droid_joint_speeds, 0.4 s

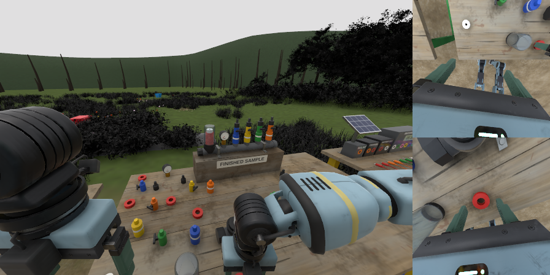R joints 131 28 -110 119 -87 72 -92, 410 -93 45, 0 0 -100, 1 -100 0, 65. L joints 148 49 -90 132 119 -93 84, 337 180 235, 0 0 -100, 0 -100 0, 110. Torso joints 380. Base. Camera 217 0 501, 93 0 -37, 0 -100 0

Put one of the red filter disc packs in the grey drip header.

[-0.10, -0.02, -0.06, -0.03, -0.13, -0.06, 0.05, 0.41, 0.00, 0.00, 0.00, 0.00, 0.00, 0.00, 0.00, 0.00, 0.000, 0.000, 0.000, 0.000]
